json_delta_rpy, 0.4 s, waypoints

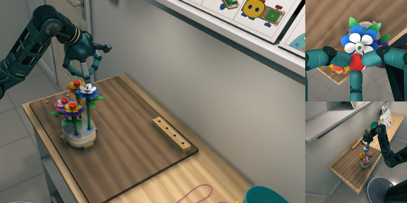R 433 -89 1109, 15 2 -99, -96 -24 -15, 19, tips 0 -17 136, 15 9 136, -16 9 136. Base. Camera 119 -850 1634, 49 62 -61, 82 -58 7

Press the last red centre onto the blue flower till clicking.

{"arm": {"position": {"x": 1.0, "y": -1.3, "z": -28.3}, "rotation": {"roll": 0.3, "pitch": -1.0, "yaw": -0.5}, "grip": 0.02, "thumb": {"thumb_x": 0.0, "thumb_y": 13.7, "thumb_z": -9.7}, "index": {"index_x": -18.6, "index_y": -10.8, "index_z": -16.3}, "middle": {"middle_x": 18.7, "middle_y": -10.8, "middle_z": -16.5}}}
